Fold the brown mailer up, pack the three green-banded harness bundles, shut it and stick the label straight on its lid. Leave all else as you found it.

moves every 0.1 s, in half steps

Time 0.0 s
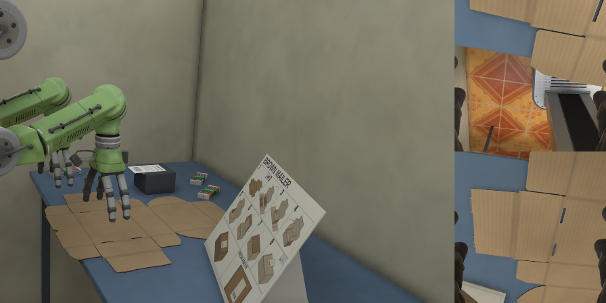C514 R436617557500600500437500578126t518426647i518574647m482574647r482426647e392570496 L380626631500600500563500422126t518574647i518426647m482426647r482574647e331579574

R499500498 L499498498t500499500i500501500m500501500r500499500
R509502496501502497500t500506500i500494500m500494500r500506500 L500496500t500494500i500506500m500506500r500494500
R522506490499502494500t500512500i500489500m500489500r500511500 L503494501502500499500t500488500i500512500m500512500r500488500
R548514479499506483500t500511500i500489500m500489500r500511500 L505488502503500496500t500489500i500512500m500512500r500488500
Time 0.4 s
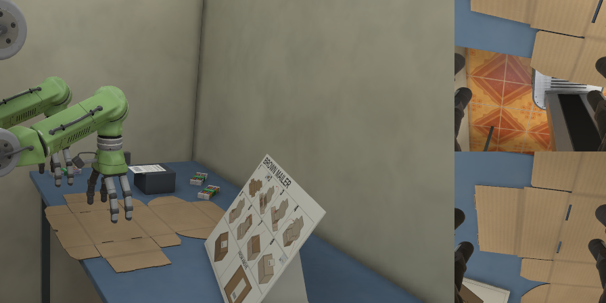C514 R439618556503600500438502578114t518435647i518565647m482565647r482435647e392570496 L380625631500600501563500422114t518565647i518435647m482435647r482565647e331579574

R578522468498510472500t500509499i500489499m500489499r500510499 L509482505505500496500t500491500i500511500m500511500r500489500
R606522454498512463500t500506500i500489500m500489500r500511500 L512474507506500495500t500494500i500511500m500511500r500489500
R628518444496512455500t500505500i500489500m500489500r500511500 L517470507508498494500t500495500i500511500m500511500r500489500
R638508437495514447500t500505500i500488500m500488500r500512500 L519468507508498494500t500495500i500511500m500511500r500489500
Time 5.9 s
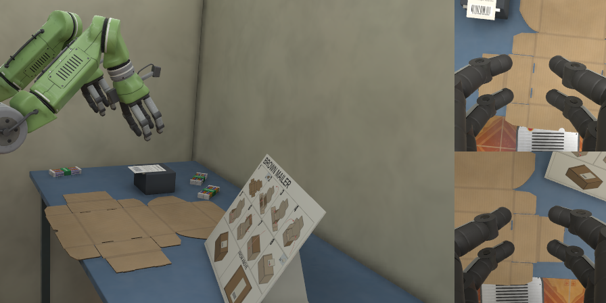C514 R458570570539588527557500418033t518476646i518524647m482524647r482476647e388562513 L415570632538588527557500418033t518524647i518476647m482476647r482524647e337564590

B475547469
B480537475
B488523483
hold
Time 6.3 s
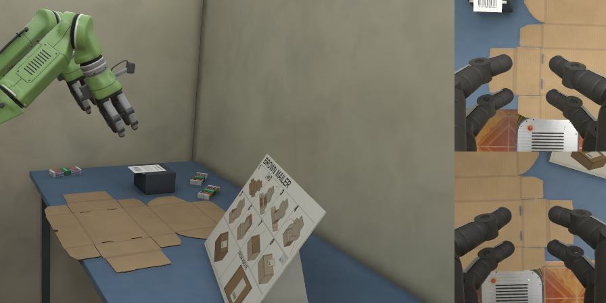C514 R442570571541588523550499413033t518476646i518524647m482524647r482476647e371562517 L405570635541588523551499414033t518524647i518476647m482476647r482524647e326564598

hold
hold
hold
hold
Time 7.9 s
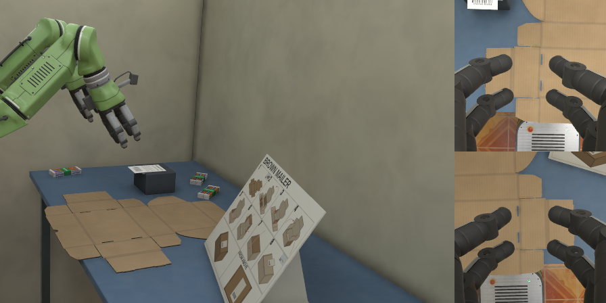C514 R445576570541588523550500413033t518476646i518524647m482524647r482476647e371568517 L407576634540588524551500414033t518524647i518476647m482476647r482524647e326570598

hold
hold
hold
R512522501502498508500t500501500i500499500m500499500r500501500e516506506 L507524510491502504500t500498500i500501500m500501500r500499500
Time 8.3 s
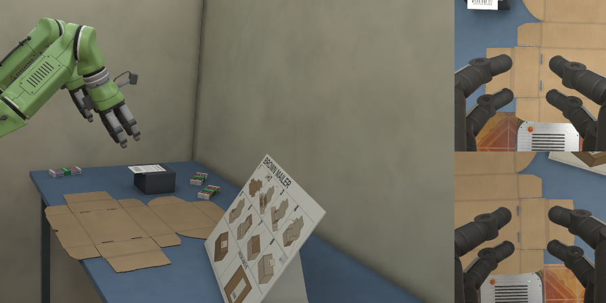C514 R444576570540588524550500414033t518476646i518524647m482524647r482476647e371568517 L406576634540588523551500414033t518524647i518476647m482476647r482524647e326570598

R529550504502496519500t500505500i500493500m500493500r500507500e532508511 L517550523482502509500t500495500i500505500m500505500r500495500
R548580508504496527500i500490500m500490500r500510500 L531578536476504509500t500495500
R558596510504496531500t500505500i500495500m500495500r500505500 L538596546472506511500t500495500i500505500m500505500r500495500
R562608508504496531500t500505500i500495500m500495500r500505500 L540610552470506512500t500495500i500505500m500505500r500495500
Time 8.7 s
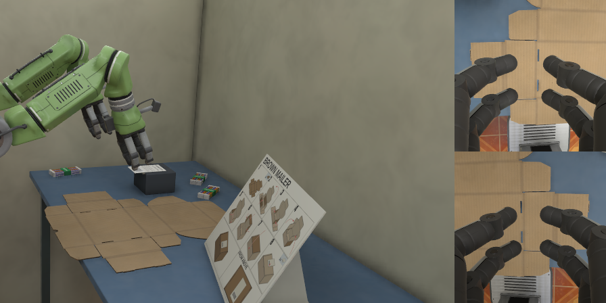C514 R454593572521594526552512415020t518481646i518517647m482517647r482483647e380569520 L413593642533594505548488413022t518518647i518481647m482481647r482519647e331570604

R564610509504494531500t500504500 L538612553470504512500t500496500i500505500m500505500r500495500
R564614509506494531500t500502499i500494498m500494498r500506498e545498512 L538614553471504514500t500498499i500503499m500503499r500497499e555508560
R564614509506496531500t500501500i500499500m500499500r500501500 L538614553473504513500t500494498i500509497m500509497r500491497
R562618508504496531500t500504499i500494498m500494498r500506498 L538616548473504513500t500498499i500502499m500502499r500498499
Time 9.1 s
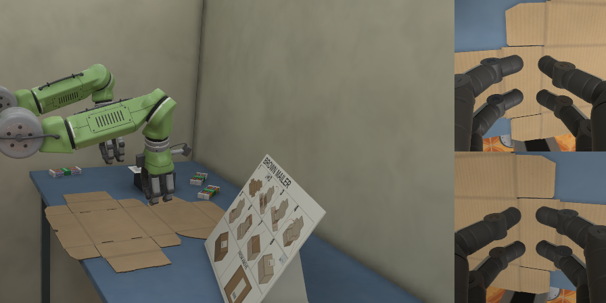C514 R465614574501596528551524417012t518485646i518513646m482513646r482487646e396567523 L420614651525596486548476415013t518514646i518486646m482486646r482514646e343571616

R557616508503496530500t500508497i500489496m500489496r500511496 L534618544473504513500t500494498i500508497m500508497r500492497
R541618507501496521500t500500501i500502501m500502501r500498501 L527618534479504508500t500491497i500513495m500513495r500487495
R527610505502498513500 L519610522488502503500t500501501i500499501m500499501r500501501
R512588503 L509588509t500506503i500493504m500493504r500507504
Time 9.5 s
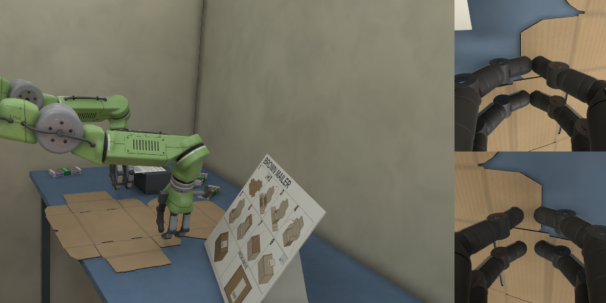C514 R475641576482594529547534419010t518486647i518513646m482513646r482487646e414564529 L426641659517594469548465419001t518509645i518492644m482492644r482508644e355567629

R503560501r500497501 L501558502
R497530499501500497500 L497530499i500495502
Re501516502 Lt500501500m500498500r500502500e505498502
hold
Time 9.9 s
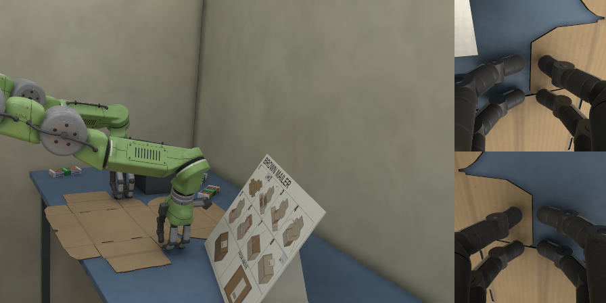C514 R475646576483594530548534419012t518486647i518514646m482514646r482486647e417565530 L426646659518594471547466419011t518514647i518487646m482487646r482514647e357567631

hold
Li500497501m500497501
L498502496
R493500508i500502501m500502501 L504500489i500496501m500496501
R488500517 L509500482
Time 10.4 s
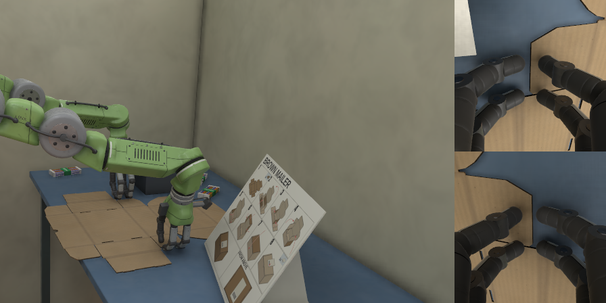C514 R475646577483594530548534419012t518486647i518514646m482514646r482486647e417567530 L427646659518594471547466419012t518514646i518487646m482486646r482515646e357567630

R485498520i500502501m500502501 L513500476i500496501m500496501
R485498520i500502501m500502501 L513498476
R489494514 L507494483498502501500m500498502
R491492509503500501500 L503492488497502499500e504502498
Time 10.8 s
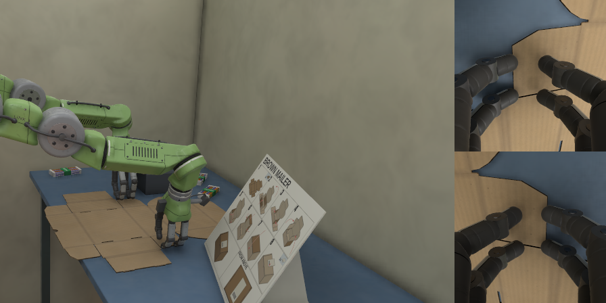C514 R473645580483594529548534419017t518486647i518519648m482519648r482486647e415567531 L429645656517594471547466419018t518514647i518480648m482480648r482515646e358567629

R494486505505500502500i500497499m500497499 L500486491496500497500i500504500m500504500e497504499
R494476505508500503500i500495498m500495498e496500495 L500478491495500494500i500506499m500506499e493504499
R490466507511500499500i500493498m500493498 L502466490493500490500i500508498m500508498e490506498
R486462509513500498500i500492497m500492497 L501462484494500487500i500510497m500510497
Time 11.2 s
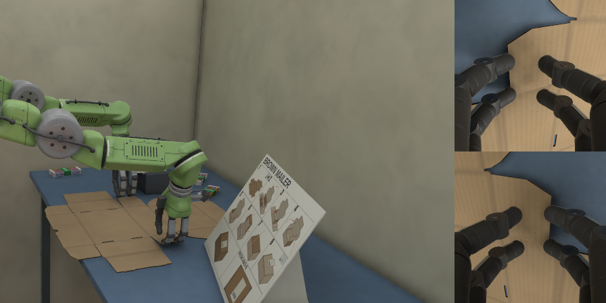C514 R473642580482593532547537420019t518486647i518521648m482521648r482486647e413568529 L429642655519593469546464419020t518514647i518478649m482478649r482515646e356568628

R485462514514500498500i500490497m500490497 L506462480494500487500i500511497m500511497
R483466519515500499500i500489497m500489497 L508468474494502487500i500512497m500513496
R481472525515500499500i500495499m500487497 L511472472494502487500i500502499m500516495
R481478529513500500500i500501501m500484496 L514476469493500486500i500498500m500519494
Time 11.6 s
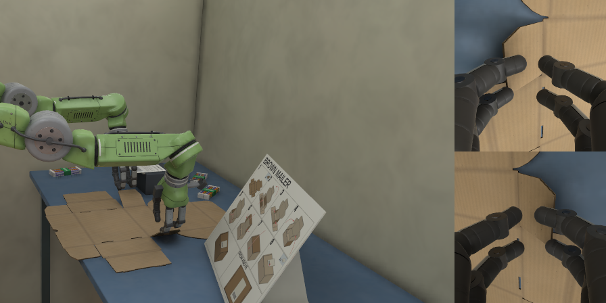C514 R471633583485590541548543424010t518486647i518511646m482523648r482486647e410569527 L431634652527590467542458420010t518514647i518489646m482476649r482515646e353570626

R478484533513498498500i500503501m500483496 L516482464493500486500i500497501m500520494
R477492535514498498500m500484496 L519490460494500487500m500519495
R477496535514500498500m500493499 L517498461495500489500m500509499
R476494534512500497500m500501502 L516494464495500489500m500500502
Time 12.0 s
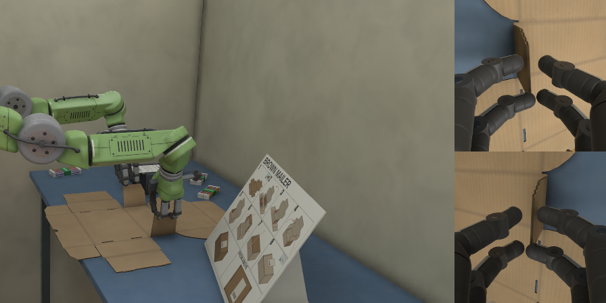C514 R467630589486587548550548428012t518486647i518514647m482502641r482486647e406571527 L434630646534587464538452421013t518514647i518486647m482500640r482515646e350572623

R474496534512500497500m500506504 L517494461495502489500m500494504
R473500537511498499500m500509505 L518498458495502489500m500491505
R471512542510498502500m500511505 L521510455494502492500m500489505
R470522545508498503500m500513505 L523522451493502494500m500487505
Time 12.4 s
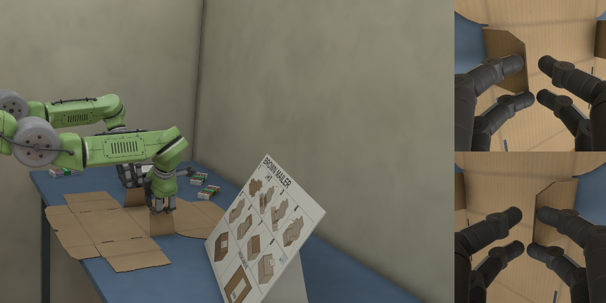C514 R463630597486583554551552432013t518486647i518514647m482504643r482486647e402573528 L439630638540583461534447422013t518514646i518486647m482497643r482515646e350574619

R473534542507498506500m500514505 L522532454494502496500m500486505
R480538536509498505500m500513504 L520538462494500496500m500486505
R482538528508500503500m500508502 L513538472493500494500m500491503
R484538518508500503500 L508538480493500494500
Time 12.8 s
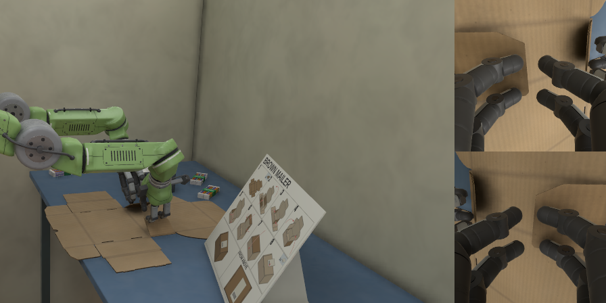C514 R458637604483580557550558435013t518486647i518514647m482518648r482486647e402575531 L443637630541580457532443425013t518514646i518486647m482483648r482515646e351576618

R490534511m500503500 L504534485494502496500m500496500
R494530507505500502500m500501500 L502530490496502497500m500498500
R495520503m500500499 L499520494496500497500m500499500
R495510498m500502501 L498510496
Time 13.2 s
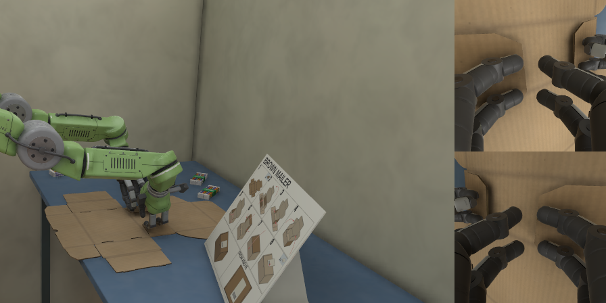C514 R457642606482578560549560437013t518486647i518514647m482514646r482486647e403575532 L444642629543578454530440426013t518514646i518486647m482486646r482515646e353576619

R499486494497500499500 L494488501504498503500
R506462484494500496500e490504494 L488464512507498506500
R516444468490502494500m500504502 L482446526509498505500
R520448453488502494500m500502501 L473446542511498504500
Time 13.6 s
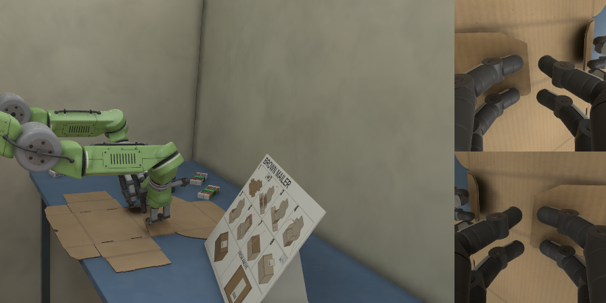C514 R459638604483580558550558435013t518486647i518514647m482517647r482486647e402576530 L443638631541580456532442425013t518514646i518486647m482482648r482515646e351576618

R525462446488502494500m500500501 L466462549512498506500m500499500
R528474447488502497500m500497499 L468474553509498509500m500503499
R524468458491502500500 L477468544506500508500m500504499
R516460473494500501500 L486458531503500505500
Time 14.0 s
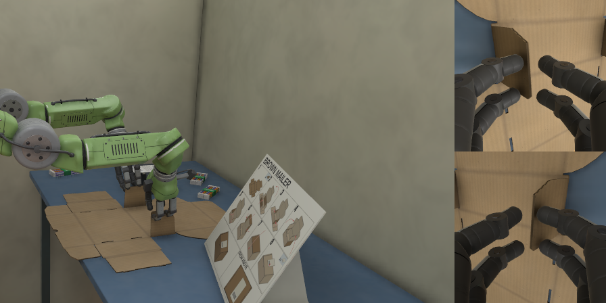C514 R465630593486585551550550430013t518486647i518514647m482516647r482486647e403573527 L436630642538585463536450421013t518514646i518486647m482483647r482515646e349573620

R508468485 L491468513502500504500
hold
hold
hold
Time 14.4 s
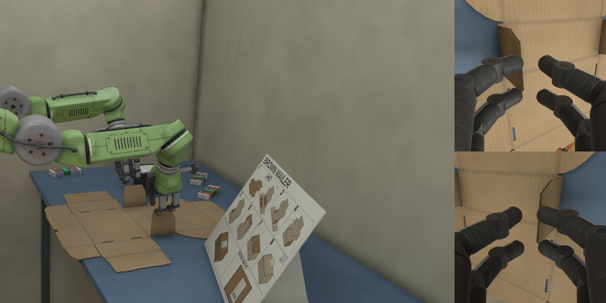C514 R466626591486586550550549429013t518486647i518514647m482515647r482486647e404571527 L435626643536586464537451421013t518514646i518486647m482485647r482515646e349572621

hold
R499494452494502501500 L459494526503500505500e486508509
R498490402486502502500 L417492553506498513500
R494498370481502502500 L388498567508498516500
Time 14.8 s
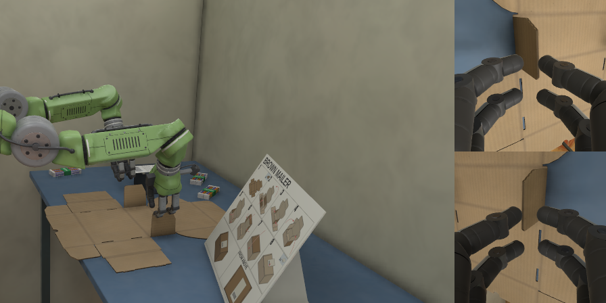C514 R466625582486588546549546426013t518485647i518514647m482515647r482486647e403571524 L428625649533588465539454420013t518514646i518486647m482485647r482515646e346573622

R492512367479500501500 L381512566509500518500
R492528367479500501500 L382526563509500520500
R493542373479500501500 L386540559509498520500
R490564394479500503500e490528474 L403562548509498518500e479510503
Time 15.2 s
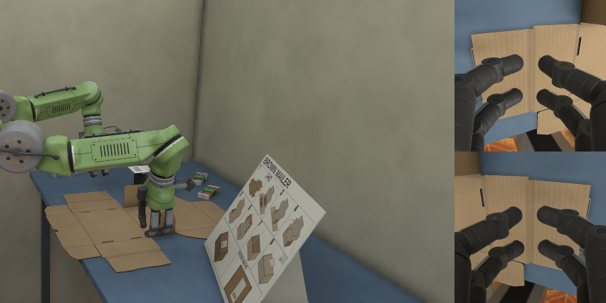C514 R465629558486593535549537421013t518485647i518514647m482515647r482486647e399573515 L406629660524593470544463419013t518514646i518486647m482485647r482515646e337575623

R491578420481500502500e497520488 L426578535508500516500e480530500
R493576452 L453576518505500511500
R494558478 L476560505
R489532501497500499500 L495532494503500501500
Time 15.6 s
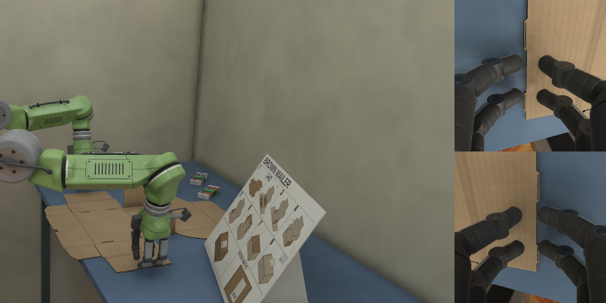C514 R464645544485595526548530418013t518485647i518514647m482515647r482486647e398577513 L393645666515595474548470418013t518514646i518486647m482485647r482515646e334580623

R486510513 L505512482
R485500520 L510500475
R487498519 L510500475
R491494513 L507496483
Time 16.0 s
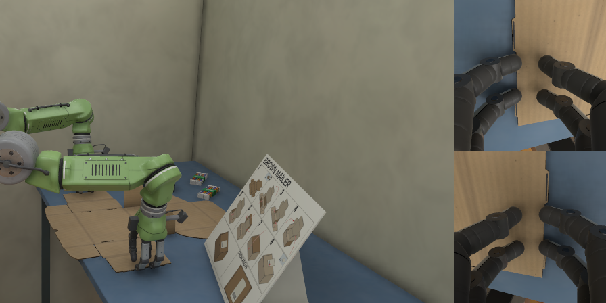C514 R462646546486596525548529417015t518485647i518517647m482517647r482486647e396578514 L394646663515596475548471417015t518514646i518483647m482483647r482515646e334581621

R494492510504500503500 L504492489496500500500m500503499
R496484506506500504500m500495499 L503486492492500497500
R496474506509500505500i500493498m500493498 L504476494491500495500i500507498m500507498
R493466508512500506500i500491497m500491497 L502466490490500494500i500508497m500508497
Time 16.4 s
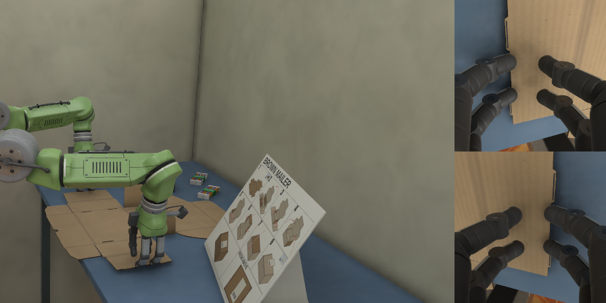C514 R462643547485595526548531418019t518485647i518521648m482521648r482486647e396577514 L395644662515595473548469418019t518514646i518479648m482479648r482515646e334580622

R490462511512500507500i500489497m500489497 L505460487489500492500i500510497m500510497
R485464516512500507500i500488496m500488496 L508464480488500493500i500511496m500511496
R483470521512500507500i500487496m500487496 L512468474486500493500i500512496m500512496
R482476526512500507500i500486496m500486496 L515474471486500493500i500513496m500513496
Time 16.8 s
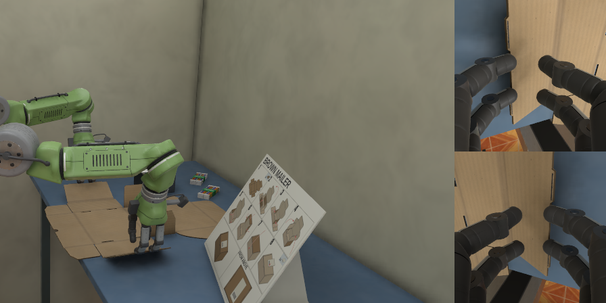C514 R461635549482593533547537420019t518485647i518520648m482520648r482486647e397573513 L396636661519593468547463420019t518514647i518479648m482479648r482515646e333576622

R480480532512500507500i500486496m500486496 L517480465488500493500i500514496m500514496
R478486537510500506500i500487496m500487497 L519486460488502494500i500513496m500513497
R476494538507500506500m500491498 L521492457i500510497m500510498
R476498538505500506500m500498501 L521498457493500499500i500503500m500503501
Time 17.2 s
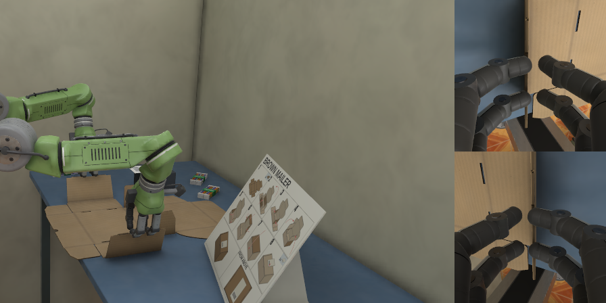C514 R457629555479590538545543422003t518485647i518504642m482504642r482486647e396572514 L399629655522590462545456422003t518514647i518495642m482496642r482515646e334574621

R476498538504500505500i500503502m500503503 L521498459495500498500i500498503m500497503
R475500541505500502500i500507504m500507504 L521500457495500498500i500493504m500493504
R472504544i500509505m500510505 L522504454496500497500i500491505m500490505
R470516548503500501500i500511505m500512505 L525516450i500489505m500488505
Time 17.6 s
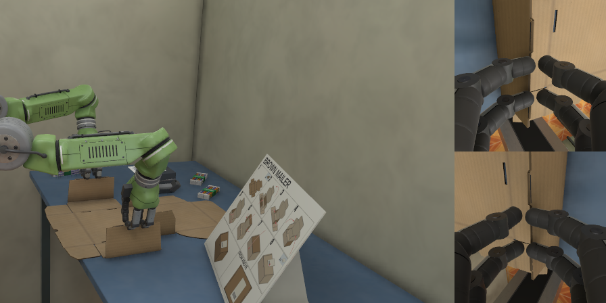C514 R453628563477589540545546423003t518486647i518504643m482504643r482486647e393572516 L404628646523589460544454423002t518514646i518496643m482496643r482515646e334575618

R469526550i500512505m500513505 L526528448i500488505m500487505
R472538544i500513505m500514505 L524538453i500486505m500485505
R476546538i500515505m500515505 L521546459i500485505m500484505
R481544531i500508501m500506501 L518542467i500490502m500497500
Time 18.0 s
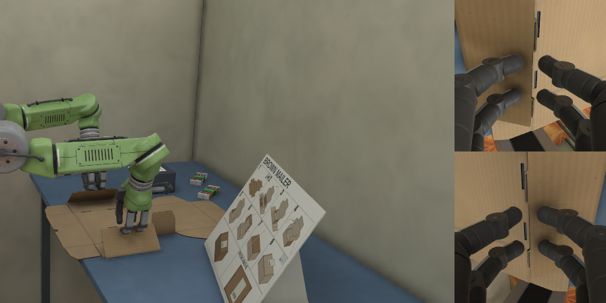C514 R447635572477589540545546423014t518486647i518516648m482517648r482486647e390575519 L409635638523588460544453423014t518514646i518484647m482483648r482515646e335578614

R483540521m500500499 L509540473m500502499
R489528510i500502500m500498499 L504528485i500497501m500504499
R494516505i500501500m500497499 L501514493
Ri500499500 L499506498i500501500
